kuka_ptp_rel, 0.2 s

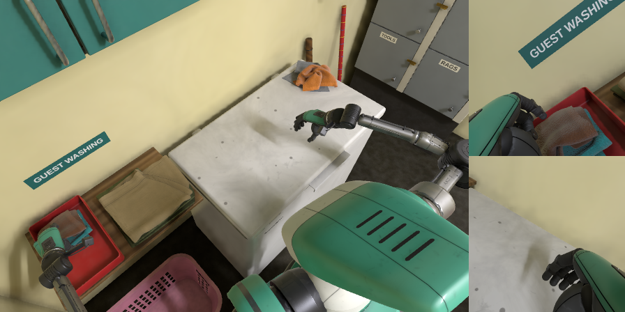R joints 53 87 -46 121 72 -50 34, 495 -302 1001, 11 14 -98, 99 12 12, 49, tips 15 15 124, 21 79 125, 4 79 125, -13 80 122, -28 82 110. L joints 51 75 -47 65 91 -25 -8, 610 607 951, 40 2 -92, -90 -18 -39, 54, tips 15 1 125, 15 -93 126, 6 -44 74, -10 -40 66, -21 -39 59. Torso joints 259. Base. Camera 5 263 1906, 50 -26 -83, -52 -85 -4

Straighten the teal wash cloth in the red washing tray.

R: PTP_REL {A1 0.00, A2 0.06, A3 0.00, A4 0.05, A5 0.01, A6 0.03, A7 0.02}
R: GRIP(49.4)
L: PTP_REL {A1 -0.97, A2 -0.94, A3 0.29, A4 -1.14, A5 0.95, A6 2.53, A7 -1.53}
L: GRIP(53.3)
L: SET_thumb({thumb_x 0.1, thumb_y -2.1, thumb_z 0.3})
L: SET_index({index_x 0.0, index_y 3.4, index_z 0.3})
